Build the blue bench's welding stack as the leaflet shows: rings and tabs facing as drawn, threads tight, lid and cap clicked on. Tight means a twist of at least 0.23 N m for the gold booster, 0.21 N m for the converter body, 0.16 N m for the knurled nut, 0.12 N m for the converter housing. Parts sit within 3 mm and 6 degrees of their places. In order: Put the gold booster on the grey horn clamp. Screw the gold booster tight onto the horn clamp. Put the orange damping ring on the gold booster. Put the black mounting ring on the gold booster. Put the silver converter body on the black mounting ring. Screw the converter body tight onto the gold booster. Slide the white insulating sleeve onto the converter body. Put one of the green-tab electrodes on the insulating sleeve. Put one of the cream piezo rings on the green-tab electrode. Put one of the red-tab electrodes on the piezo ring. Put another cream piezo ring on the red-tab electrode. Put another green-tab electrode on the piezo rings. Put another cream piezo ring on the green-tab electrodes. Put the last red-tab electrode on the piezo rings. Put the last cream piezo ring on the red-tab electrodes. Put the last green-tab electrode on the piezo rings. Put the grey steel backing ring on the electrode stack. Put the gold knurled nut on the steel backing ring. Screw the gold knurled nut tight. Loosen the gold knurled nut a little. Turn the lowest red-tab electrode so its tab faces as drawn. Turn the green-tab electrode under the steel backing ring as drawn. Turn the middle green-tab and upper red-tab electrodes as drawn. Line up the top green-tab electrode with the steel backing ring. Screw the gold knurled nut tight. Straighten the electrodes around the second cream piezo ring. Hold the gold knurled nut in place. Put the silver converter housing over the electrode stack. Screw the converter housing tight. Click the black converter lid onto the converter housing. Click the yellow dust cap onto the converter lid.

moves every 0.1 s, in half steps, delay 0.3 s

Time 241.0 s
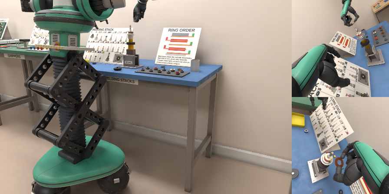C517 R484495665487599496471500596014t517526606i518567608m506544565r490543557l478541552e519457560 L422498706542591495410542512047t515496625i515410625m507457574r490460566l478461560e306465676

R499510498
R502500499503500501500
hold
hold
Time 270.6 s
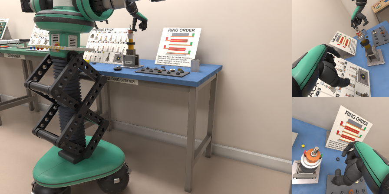C517 R495511654497599510577496564025t517519606i517575608m506543574r490540566l479539559e519459562 L422498706542590495410543512047t515496625i515410625m507457574r490460566l478461560e306465676

R593570428501456502500
R592572431499456503500
R592574431499456503500
R591576434499460503500
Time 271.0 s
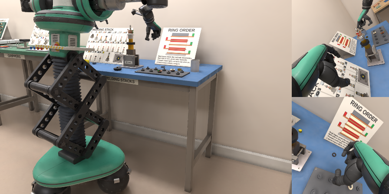C517 R514525639492599508556498583025t517519606i517575608m506543574r490540566l479539559e515468533 L422498706542590495410543512047t515496625i515410625m507457574r490460566l478461560e306465676

R588580436501464502500
R579580441500468500500
R569578447500474500500
R546562464500484500500
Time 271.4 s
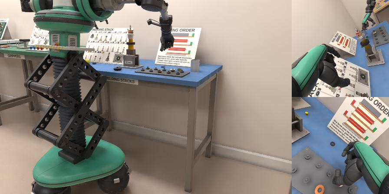C517 R534543623487599504526500597025t517519606i517575608m506543574r490540566l479539559e510471521 L422498706542590495410543512047t515496625i515410625m507457574r490460566l478461560e306465676

R524544482500492500500
R508522493
hold
hold
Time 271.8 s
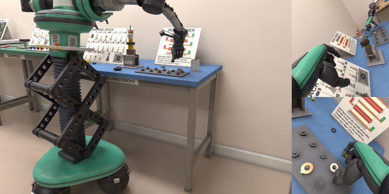C517 R545556615486599502514500599025t517519606i517575608m506543574r490540566l479539559e512473525 L422498706542591495410543512047t515496625i515410625m507457574r490460566l478461560e306465676

hold
hold
hold
R499498503
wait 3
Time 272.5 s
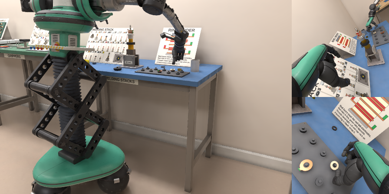C517 R545557614487599502513500599025t517519606i517575608m506543574r490540566l479539559e512473525 L422498706542591495410543512047t515496625i515410625m507457574r490460566l478461560e306465676

R499510498t500503500i500498500
R499520498i500497499m500500499r500500499
R499534498t500501500i500498500m500500501r501500500
R500542500m500500501r500500501e509504520
R500538500t500502499i501497499m500500499r500500499l500500499
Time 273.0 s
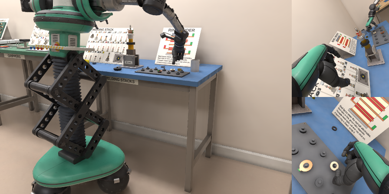C517 R545559615487599502513500599023t517520606i517574608m506543574r490540566l479539559e512474526 L422498706542590495410543512047t515496625i515410625m507457574r490460566l478461560e306465676

R503522501t500503500i500495500m500501500r499500500l500500501
R499510498t500504500l500500501
Rt500504501i500496501m500500501r500500501
Ri500495500
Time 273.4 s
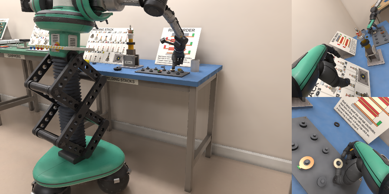C517 R545565615486599502513500599021t517521606i517572607m506543574r490540566l479539559e514474529 L422498706542591495410543512047t515496625i515410625m507457574r490460566l478461560e306465676

R500500500t501502500i501495500
Ri500499500
Rt500501499i500498499m500500499r500500499l500500499
Rt500503498i501497498m500500497r500500497l500500497
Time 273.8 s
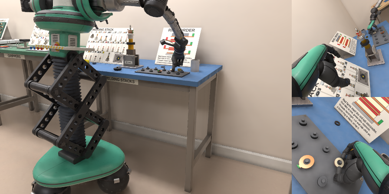C517 R545567615487599502513500599013t517526607i517566608m506543574r490540566l479539560e514475529 L422498706542590495410543512047t515496625i515410625m507457574r490460566l478461560e306465676

Rl501500497
Rt500504498i501495498m500500497r500500497
Rm500500497r500500497l501501498
Rm500500497l500500498
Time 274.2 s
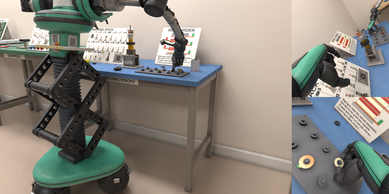C517 R545567615487599502513500599013t517526607i518566608m506543572r490540564l479539558e514475529 L422498706542590495410543512047t515496625i515410625m507457574r490460566l478461560e306465676

Rm500500497r500500497l500500498
R500498500m500500497l500500498
R500492500
R500482500m500501498r500501498l500501498
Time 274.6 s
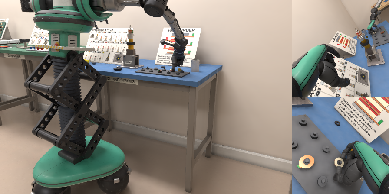C517 R545567615487599502513500599013t517527607i518566608m506544569r490540561l479540555e514475529 L422498706542590495410543512047t515496625i515410625m507457574r490460566l478461560e306465676

R500462500
R497440502
R488408511m500500499r500501499
R474386519500502500500
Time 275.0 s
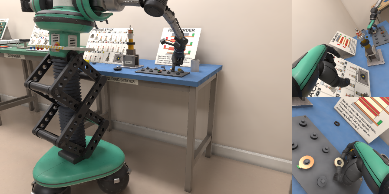C517 R545564615487599502513500599013t517527607i518566608m506544566r490541559l479540553e513474527 L422498706542591495410543512047t515496625i515410625m507457574r490460566l478461560e306465676

R459376533500504500500
R446380543498504501500
R435388551498506501500
R427398558500506500500
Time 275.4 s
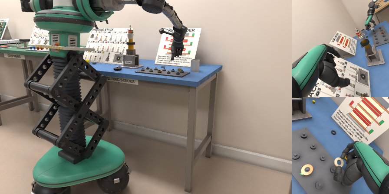C517 R541545617487599502514499599013t517527607i518566608m507544565r490542558l478541552e510471521 L422498706542590495410543512047t515496625i515410625m507457574r490460566l478461560e306465676

R420406562501506502500
R416412567501508502500
R411418570498508501500e528474553
R408424572498508501500e526466566
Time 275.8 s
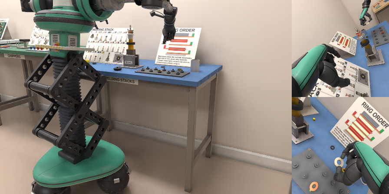C517 R528522628488599503519500598013t517527607i518566608m507544565r490542557l478541552e511469523 L422498706542591495410543512047t515496625i515410625m507457574r490460566l478461560e306465676

R407428575500508500500e526462577
R403434577501506502500e522460586
R402440578501506502500
R400448579501506502500
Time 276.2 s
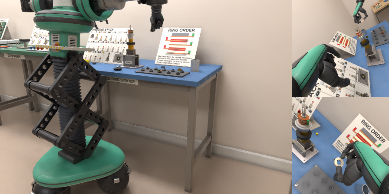C517 R512508641487599503523500597013t517527607i518566608m507544565r490542557l478541552e515464531 L422498706542591495410542512047t515496625i515410625m507457574r490460566l478461560e306465676

R402466575500506500500
R411482570e492462599
R438506549502502499500
R468522525
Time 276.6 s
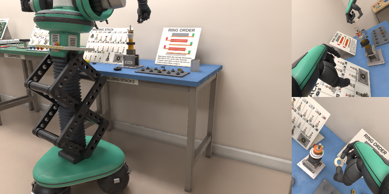C517 R489494659487599504528500596013t517527607i518566608m507544565r490542557l478541552e518454557 L422498706542591495410542512047t515496625i515410625m507457574r490460566l478461560e306465676

R490518506
hold
hold
hold
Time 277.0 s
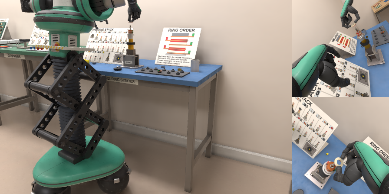C517 R478496668487599504530500595013t517527607i518566608m507544565r490542557l478541552e517452567 L422498706542590495410543512047t515496625i515410625m507457574r490460566l478461560e306465676

R500512500504500502500
R499524498506500503500
R501540497
R501546497
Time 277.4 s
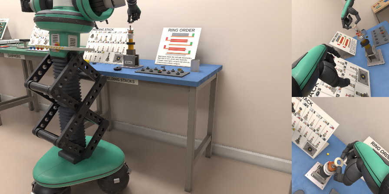C517 R478496668487599505530499595013t517527607i518566608m507544565r490542557l478541552e517452566 L422498706542590495410543512047t515496625i515410625m507457574r490460566l478461560e306465676

R499540498
R498526501
R500514500
hold
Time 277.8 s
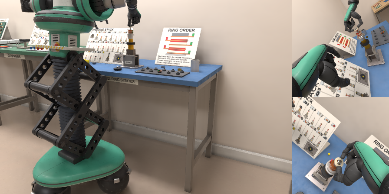C517 R478505668486599507530497595013t517527607i518566608m507544565r490542557l478541552e518456565 L422498706542590495410543512047t515496625i515410625m507457574r490460566l478461560e306465676

hold
hold
hold
Rt500501499i501497499
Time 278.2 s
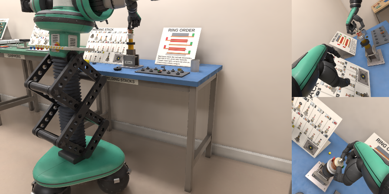C517 R478507668486599508530497595013t517527607i518566608m507544565r490542557l478541552e518457565 L422498706542590495410543512047t515496625i515410625m507457574r490460566l478461560e306465676

Rt499500500i500499500
Rt500499500i500501500
Rt500498500i500502500
Rt500497500i499504500m500500501
Rt500497500i499504500m500499505r500498503l500498502
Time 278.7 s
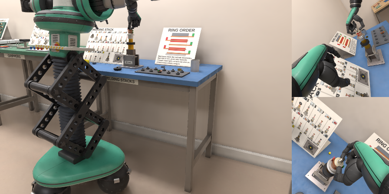C517 R478507668486599508530497595014t517527607i518566608m507544565r490542557l478541552e518457565 L422498706542590495410543512047t515496625i515410625m507457574r490460566l478461560e306465676

Rm500500506r500497504l500499505
Rm500500506r500499506
Rm500500505l501500503
Rr500501503l501499502
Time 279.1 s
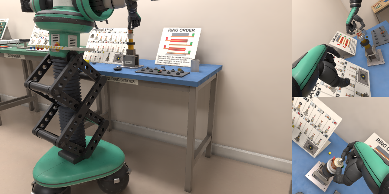C517 R478507668486599508530497595019t517523607i517570608m507544569r490540560l478539555e518457565 L422498706542590495410543512047t515496625i515410625m507457574r490460566l478461560e306465676

Rl500500502
Rr500500502
Rl500500501
R500490500
R500474500
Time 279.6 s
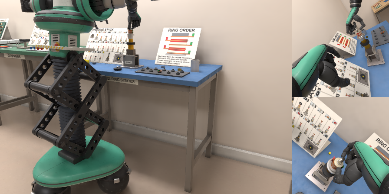C517 R478507668486599508530497595019t517523607i517571608m507544574r490540565l479539559e518457565 L422498706542590495410543512047t515496625i515410625m507457574r490460566l478461560e306465676

R510470494t499495500i499505500
R529484483e503496468
R557510467500508500500e504508447
R580540447500518500500e504526424
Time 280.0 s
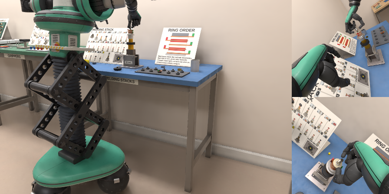C517 R479503667486599508530497595021t517522607i517572608m507544574r490540566l479539559e518456564 L422498706542590495410543512047t515496625i515410625m507457574r490460566l478461560e306465676

R593562430500528500500t500499500e500536408
R592572419497536499500e494538409
R585576414497542499500e487534413
R578582411497546499500
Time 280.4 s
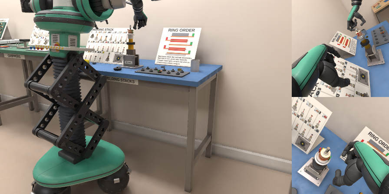C517 R491508660487599509538497593027t516518607i516576608m507544574r490540566l479539559e519458555 L422498706542590495410543512047t515496625i515410625m507457574r490460566l478461560e306466676

R572582408497548499500
R565584405497550499500
R556586401497548499500
R550588399497546499500
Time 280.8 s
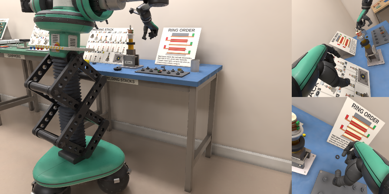C517 R510526639490599512567498574027t516517607i516576608m507544574r490540566l479539559e515468532 L422498706542590495410543512047t515496625i515410625m507457574r490460566l478461560e306466676

R540590401498540501500
R532590408498534501500
R523578427497524499500
R512560454497514499500
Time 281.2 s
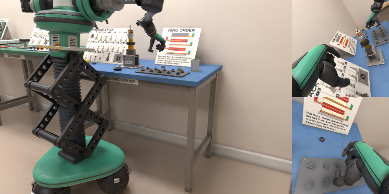C517 R521545619494599513587499549027t516517607i516576608m507544574r490540566l479539559e509472519 L422498706542590495410543512047t515496625i515410625m507457574r490460566l478461560e306466676

R504536479
R500516493500502500500
hold
hold
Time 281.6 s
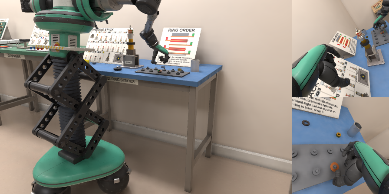C517 R524558608495599513592499539027t516517607i516576608m507544574r490540566l479539559e506473515 L422498706542590495410543512047t515496625i515410625m507457574r490460566l478461560e306466676

hold
R500508500t501505500i501495500
R500520500
R500534500
R500540500t500500499i500498499
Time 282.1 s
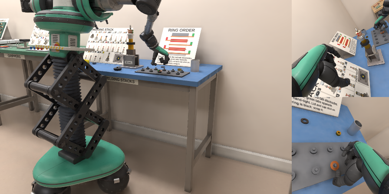C517 R524559608495599513592499538026t516518607i516574608m507544574r490540566l479539559e506473515 L422498706542590495410543512047t515496625i515410625m507457574r490460566l478461560e306465676

R500536500t499502499i500497498m500500497r500500497l500501498
R500524500t500501500i500498500m500500501r499500500l501500500
R500510500t500503501i500496501r500500501l500500501
Rt501504501i501496501
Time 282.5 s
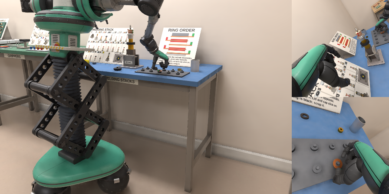C517 R524566608495599513592500538020t517522606i517570607m507544573r490540565l479539559e509474519 L422498706542591495410543512047t515496625i515410625m507457574r490460566l478461560e306466676

Rt501504500i501495500
Rt500500499i500499499
Rt500502499i500497499m500500498r500501499l501500499
Rt500503498i500497498m500500497r500500497l501500497
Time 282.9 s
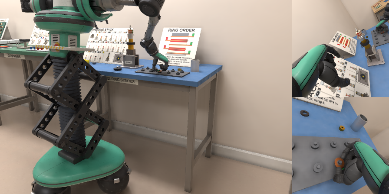C517 R524567608495599513592499538015t517525607i518566608m507544575r490540566l478539560e509474520 L422498706542590495410543512047t515496625i515410625m507457574r490460566l478461560e306465676

Rt500504499i500496499m500500497
Ri501495499m500500497r500500497l500500497
Rm500500497r500500497
Rm500500497r500500497l500500498
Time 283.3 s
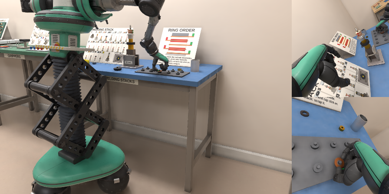C517 R524567608495599513592499538014t517526607i517566608m507544572r491540564l479539558e509474520 L422498706542590495410543512047t515496625i515410625m507457574r490460566l478461560e306466676

Rm500500497r500500497l501501498
R500494500
R500484500m500500497r499501498l500501498
R500466500
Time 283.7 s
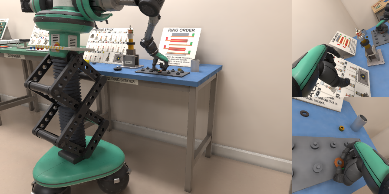C517 R524567608495599513592499538014t517526607i518566608m507544568r491540560l479540555e509474520 L422498706542590495410543512047t515496625i515410625m507457574r490460566l478461560e306466676

R498446504500498500500
R496416514500490500500m500501499r500501499l500501499
R495392528500480500500
R491382544500466500500
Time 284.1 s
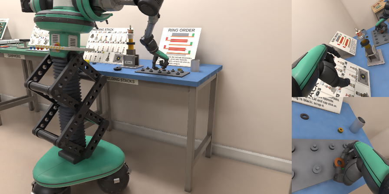C517 R524563608495599513592499538014t517526607i518566608m507544565r490541558l479541553e508474518 L422498706542591495410543512047t515496625i515410625m507457574r490460566l478461560e306466676

R483382558500454500500
R476388571500444500500
R470396580500438500500
R462404586500434500500
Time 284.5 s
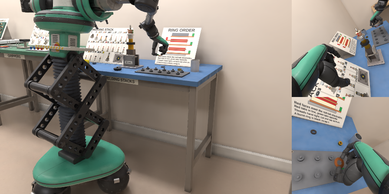C517 R522538616493599512582499558015t517526607i518566608m507545565r490541558l478542552e505471513 L422498706542590495410543512047t515496625i515410625m507457574r490460566l478461560e306466676

R454408589501430502500e542482568
R447414588501428502500e541474583
R441418590500430500500e539466591
R433426587500432500500e533466601
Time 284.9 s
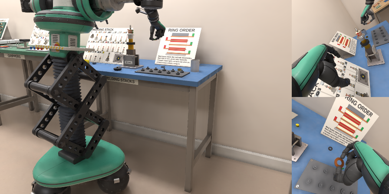C517 R514518633489599507548500588014t517526607i518566608m507545565r490541558l478542552e511469523 L422498706542591495410543512047t515496625i515410625m507457574r490460566l478461560e306465676

R425430587501434502500e525468608
R415438586501438502500e517470613
R408448581500444500500e507474616
R406464573500454500500e499482607
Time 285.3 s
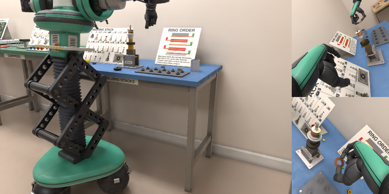C517 R501502651487599500500500600015t517526607i518566608m507545565r490541558l478542552e518462544 L422498706542591495410542512047t515496625i515410625m507457574r490460566l478461560e306465676

R411486558501464502500e494490589
R438510536501478502500e494498554
R468522516
R491518505
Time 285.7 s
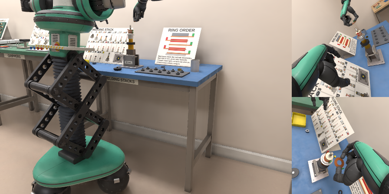C517 R482494666488599495466501594015t517526607i518566608m507545565r490541558l478542552e518457566 L422498706542591495410542512047t515496625i515410625m507457574r490460566l478461560e306465676

hold
R502500499502500499500
hold
R500502500
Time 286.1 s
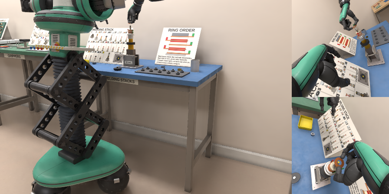C517 R478497669487599495463500593015t517526607i518566608m507545564r490541558l478542552e518458569 L422498706542591495410543512047t515496625i515410625m507457574r490460566l478461560e306465676

R499508498504498502500
R500518496505498504500
R500532496505498504500
R499540498
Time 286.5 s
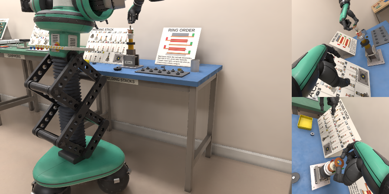C517 R478498669487599496462499592015t517526607i518566608m507545565r490541558l478542552e518458569 L422498706542590495410543512047t515496625i515410625m507457574r490460566l478461560e306465676

R500534500
R500524500
hold
R499504498
